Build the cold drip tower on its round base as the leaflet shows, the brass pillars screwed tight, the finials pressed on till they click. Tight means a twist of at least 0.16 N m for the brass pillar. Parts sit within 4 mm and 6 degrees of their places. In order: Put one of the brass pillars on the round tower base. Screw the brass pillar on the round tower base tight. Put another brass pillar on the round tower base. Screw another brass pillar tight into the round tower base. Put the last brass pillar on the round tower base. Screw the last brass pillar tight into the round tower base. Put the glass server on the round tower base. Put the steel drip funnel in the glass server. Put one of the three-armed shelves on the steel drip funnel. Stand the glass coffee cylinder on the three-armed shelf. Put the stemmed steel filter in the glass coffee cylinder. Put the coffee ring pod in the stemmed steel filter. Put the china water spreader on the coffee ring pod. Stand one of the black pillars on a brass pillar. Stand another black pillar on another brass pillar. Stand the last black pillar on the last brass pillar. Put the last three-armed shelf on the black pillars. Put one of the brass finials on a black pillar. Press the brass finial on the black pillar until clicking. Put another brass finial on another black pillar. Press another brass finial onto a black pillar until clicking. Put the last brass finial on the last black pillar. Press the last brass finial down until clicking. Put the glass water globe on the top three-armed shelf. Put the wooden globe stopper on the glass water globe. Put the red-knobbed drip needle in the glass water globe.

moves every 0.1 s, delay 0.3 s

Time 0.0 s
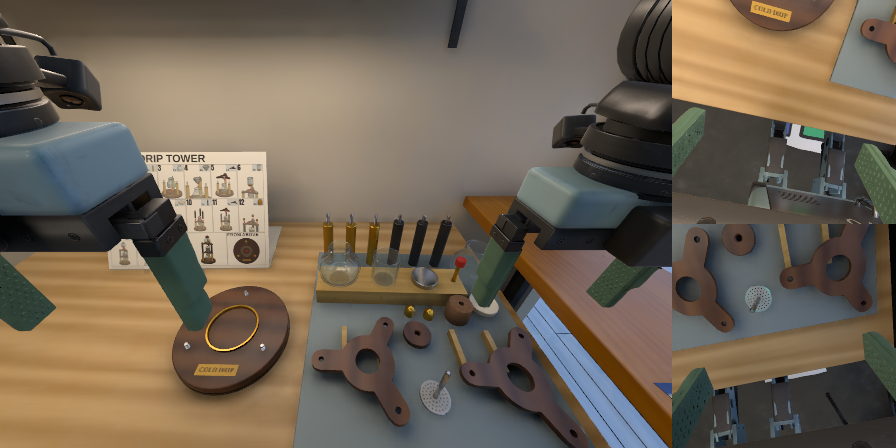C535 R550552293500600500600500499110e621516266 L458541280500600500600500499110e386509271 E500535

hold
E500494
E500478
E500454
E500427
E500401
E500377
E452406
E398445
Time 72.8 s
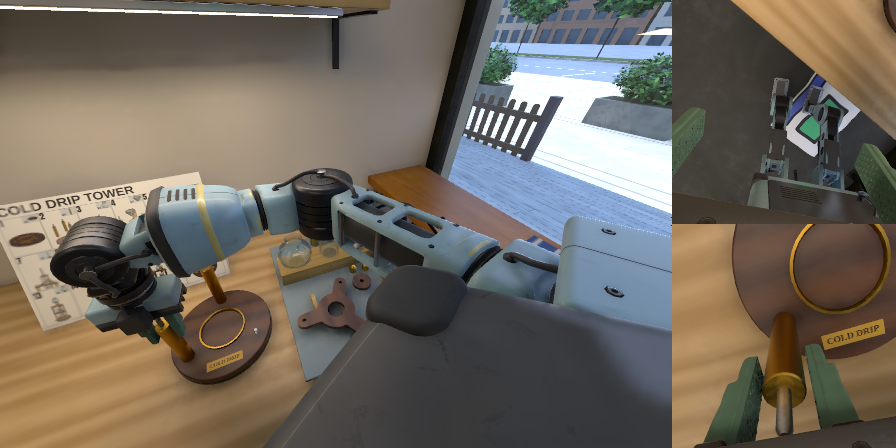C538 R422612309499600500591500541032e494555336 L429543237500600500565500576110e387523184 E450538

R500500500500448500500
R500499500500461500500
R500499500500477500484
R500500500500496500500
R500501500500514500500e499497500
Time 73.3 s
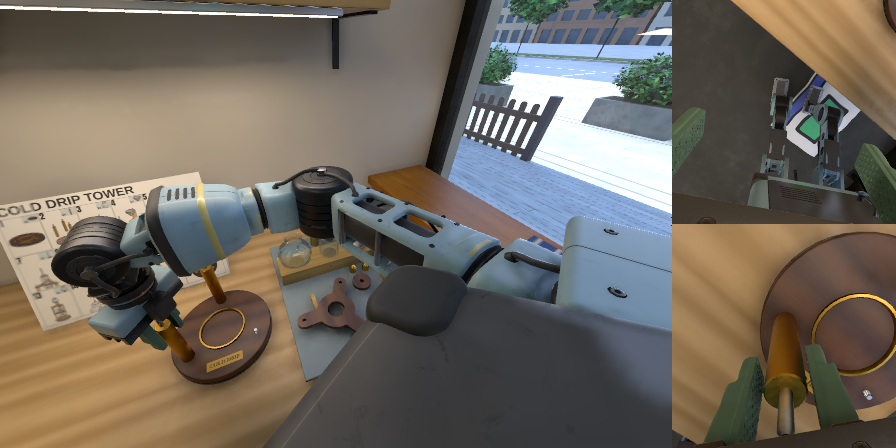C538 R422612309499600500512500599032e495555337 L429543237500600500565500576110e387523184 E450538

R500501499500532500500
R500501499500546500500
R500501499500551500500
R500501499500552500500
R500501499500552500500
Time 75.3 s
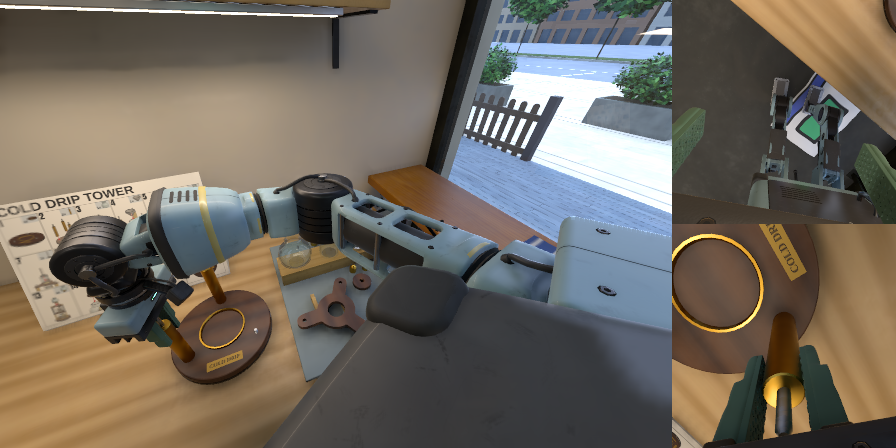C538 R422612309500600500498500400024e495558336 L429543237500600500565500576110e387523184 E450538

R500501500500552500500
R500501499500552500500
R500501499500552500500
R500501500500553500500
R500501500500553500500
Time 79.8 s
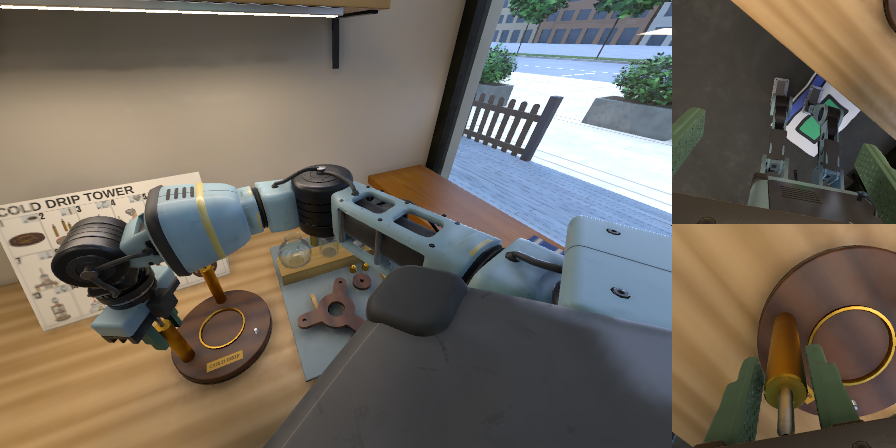C538 R422612309499600500500500600032e495554337 L429543237500600500565500576110e387523184 E450538

R500500499500545500500
R500500499500551500500
R500500499500553500500
R500500499499553500500e500499500
R500500499499552500500
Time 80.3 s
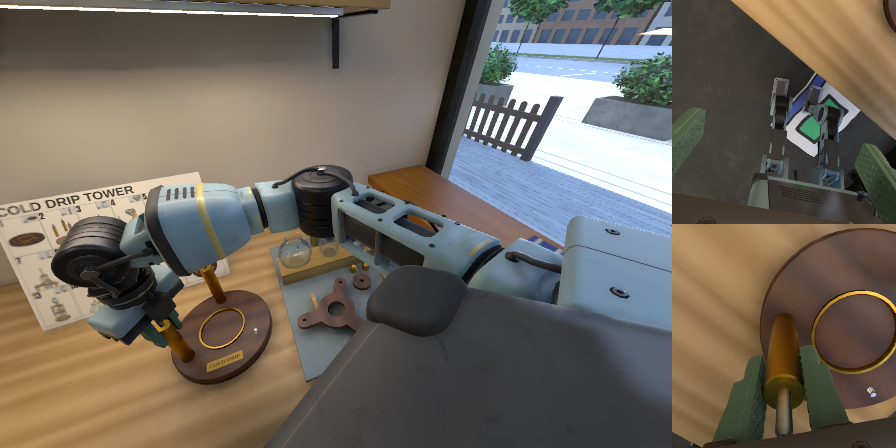C538 R422612310499600500536500593024e495554336 L429543237500600500565500576110e387523184 E450538

R500500499499552500500
R500500499499552500500
R500500499499552500500
R500500499499552500500
R499500499500552500500
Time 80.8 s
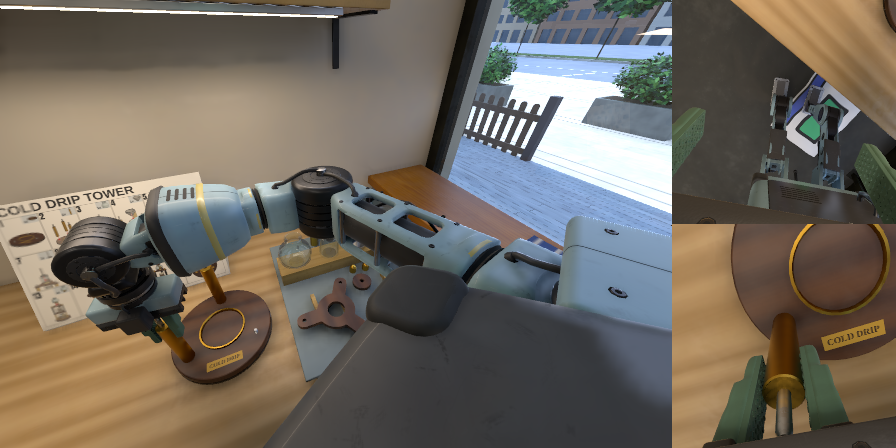C538 R422612310500600501598500520024e494555336 L429543237500600500565500576110e387523184 E450538

R499500499500552501500
R499500499500552501500
R499500499500553501500
R499500499500552501500
R499500499500552501500
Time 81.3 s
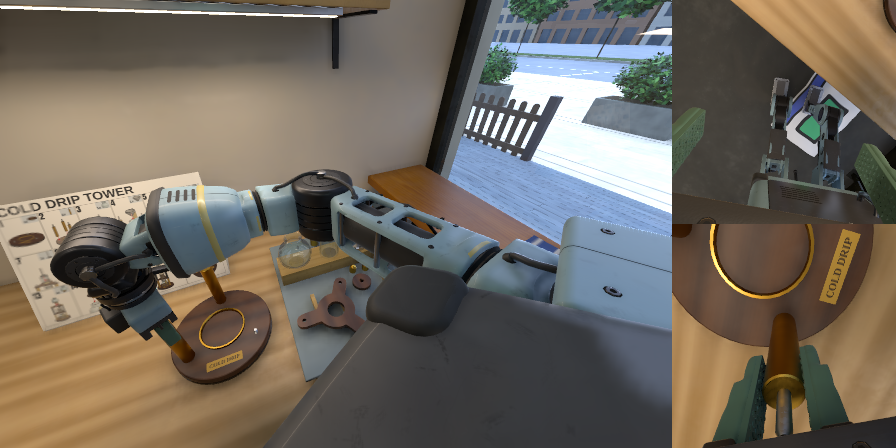C538 R422612310500600500571500429024e494556336 L429543237500600500565500576110e387523184 E450538

R499500499500552501500
R499500500500552501500
R499500500500553501500
R501500499500482499500
R501500499
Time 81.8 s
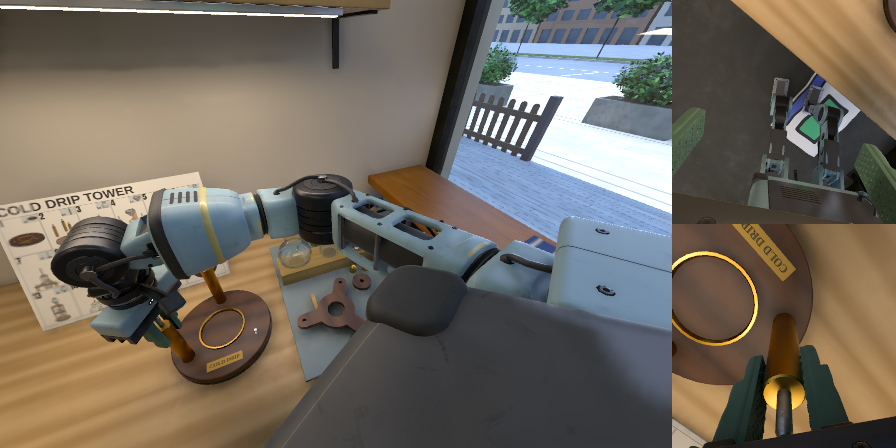C538 R422612309500600500479500402024e494558336 L429543237500600500565500576110e387523184 E450538

hold
hold
hold
R501500499500508500500
R501500499500516500500
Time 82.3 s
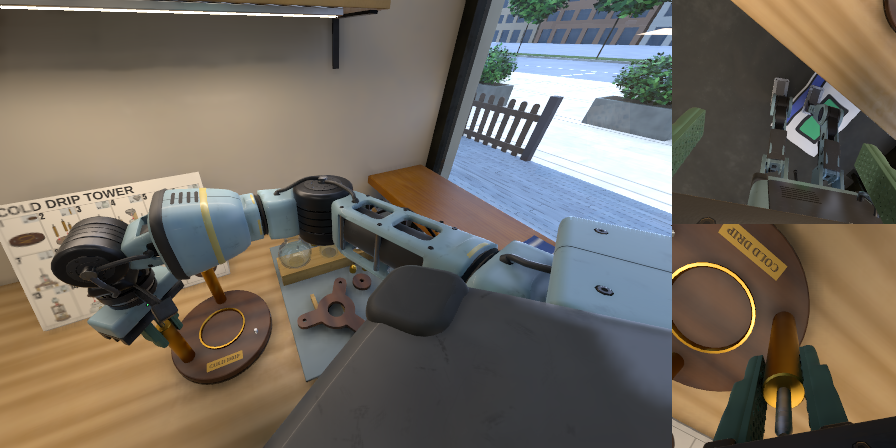C538 R422612310500600500475500403024e495558336 L429543237500600500565500576110e387523184 E450538

R500500499500517500500
R500500499500514500500
R500500499500509500500
hold
hold
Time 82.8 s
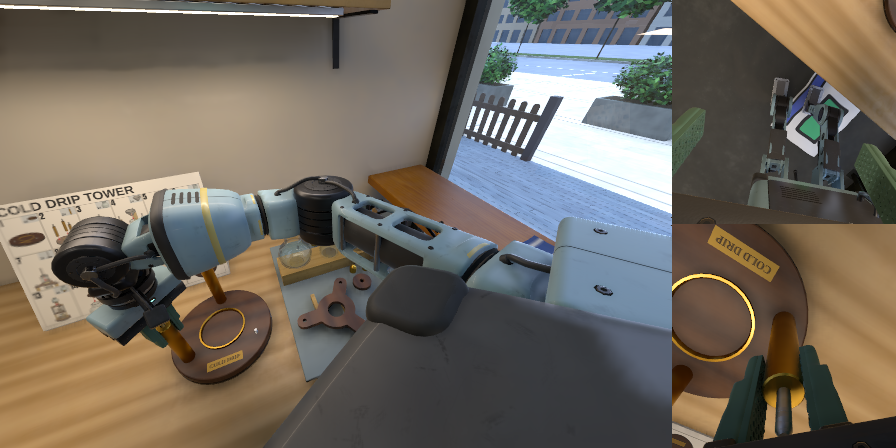C538 R422612309500600500459500409024e495559336 L429543237500600500565500576110e387523184 E450538

R501500499500500500514
R500499500
R496493502
R491486505
R487480507
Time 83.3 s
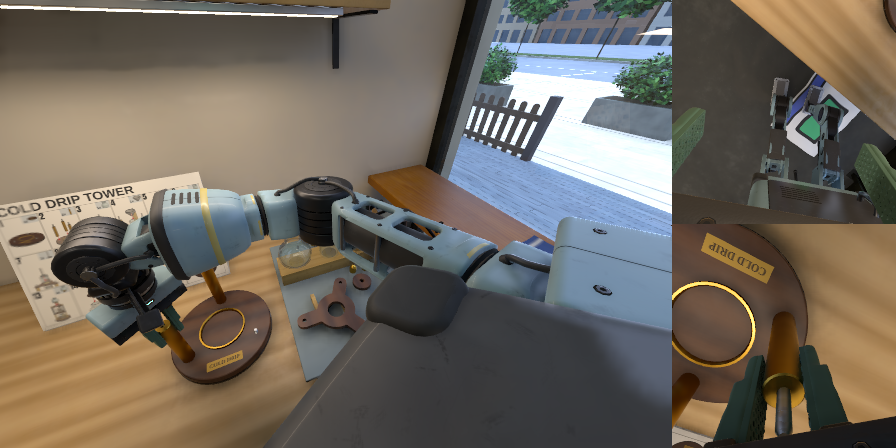C538 R422612309500600500454500411027e495559336 L429543237500600500565500576110e387523184 E450538

R486476509500499500500
R487472515500495500500
R491470521500491500500
R499473527500486500500
R506478532500483500503
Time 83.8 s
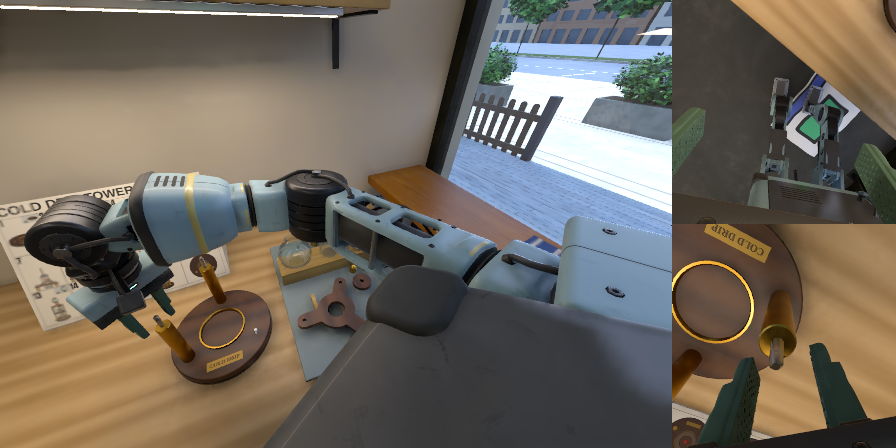C538 R417604312500600500454500411038e491554334 L429543237500600500565500576110e387523184 E450538

R513483536500482500500
R518488536500482500500
R521493535500482500500
R523495534500481500500
R525498533500481500500
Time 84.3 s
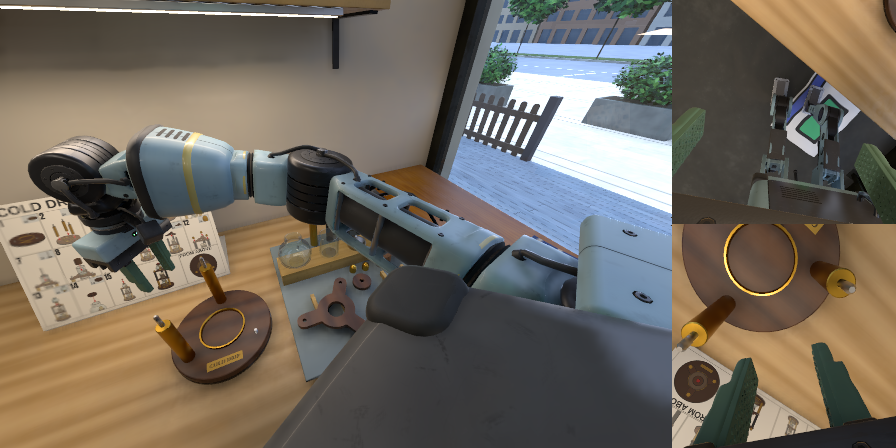C538 R417591328500600500479500402041e494546336 L429543237500600500565500576110e387523184 E450538

R526500532500482500500
R527502531500482500500
R527503531500482500500
R528504531500482500500
R528504530500482500500
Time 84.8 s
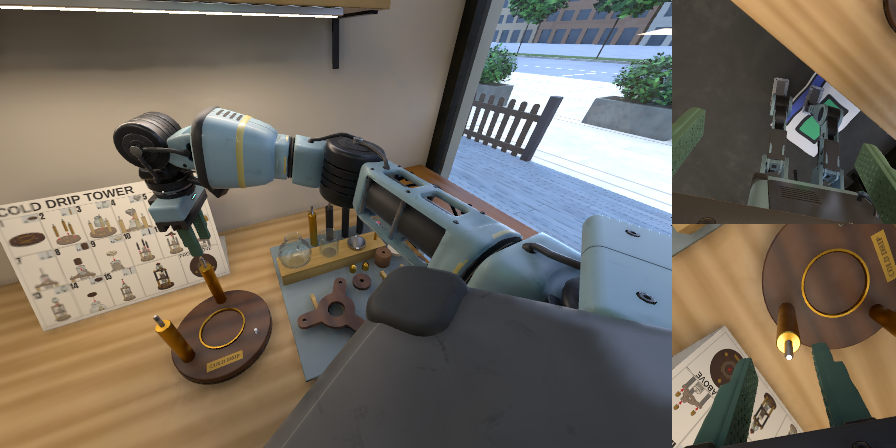C538 R431589347500600500515500401041e507546345 L429543237500600500565500576110e387523184 E450538

R529505530500481499500
R529506529500481499500
R529506529500482500500
R528505530500482500500
R528505530500482500500
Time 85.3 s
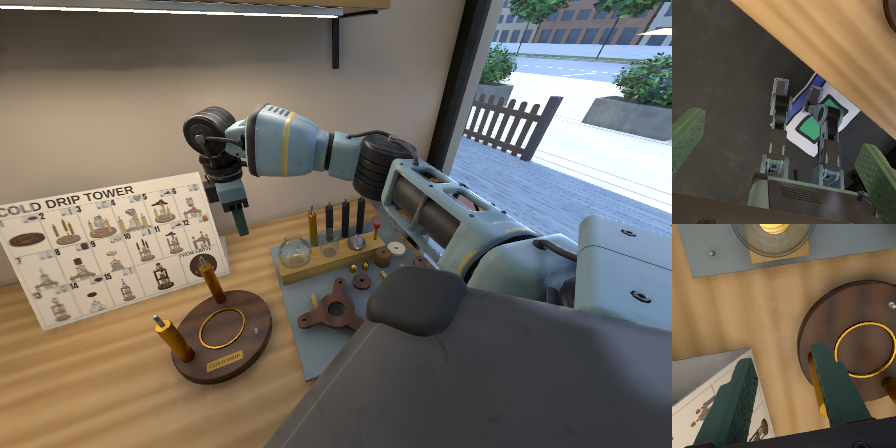C538 R446591364500600500548500412041e522547352 L429543237500600500565500576110e387523184 E450538

R529505529500482500500
R529505529500481500500
R528504530500482500500
R528504530500483500500
R528505529500485500500
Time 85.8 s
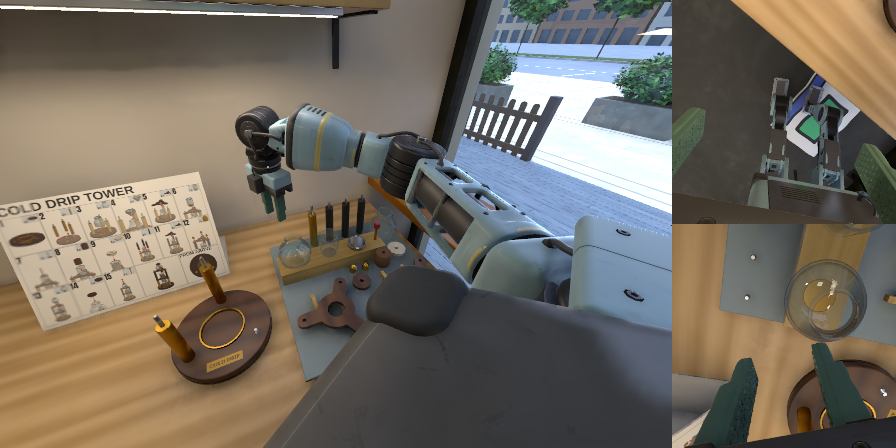C538 R462594380500600500575500434041e535549355 L429543237500600500565500576110e387523184 E450538

R523504523501491500500
R516502516501496500500
R508501509
hold
hold
